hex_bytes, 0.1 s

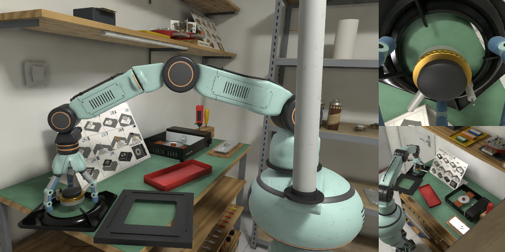R -345 399 722, 1 100 2, -100 0 4, 125, tips 0 -70 147, 61 35 147, -61 35 147. Base. Camera 443, 1 22 98, 100 -4 0

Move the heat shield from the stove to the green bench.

7FE7FF7A68008008001DA800800800800800800800800800800800800
